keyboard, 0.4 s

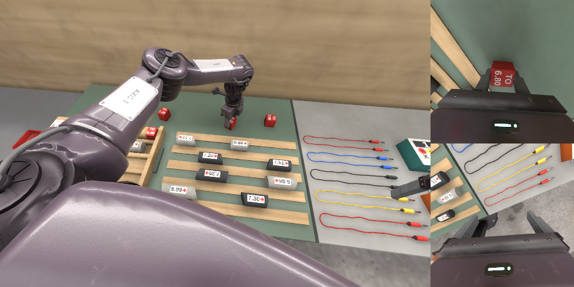R 485 396 87, 0 100 0, 90 0 -44, 110. L 73 615 525, 0 100 0, 60 0 80, 46. Base. Head 26 57. Camera 653, 0 84 54, 100 0 0

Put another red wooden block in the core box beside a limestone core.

L> a7 r61 s3 x16
